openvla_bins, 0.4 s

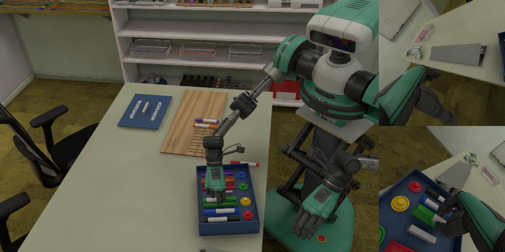R 119 277 1407, 7 78 63, 1 63 -78, 11, tips 15 33 125, 24 59 126, 7 59 126, -10 43 56, -22 42 51. L 365 290 1118, 5 78 63, 79 -42 46, 96, tips 15 12 123, 21 -106 124, 4 -106 125, -13 -107 122, -28 -104 102. Base. Camera 1196, -6 -77 -63

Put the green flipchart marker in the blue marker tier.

129 137 135 128 128 128 0 127 121 131 129 131 129 128 131 130 128 128 128 128 128 128 128 128 128 128 128 128 255 128 128 128 128 128 128 128 128 128 128 128 128 128 128 128 128 128 128
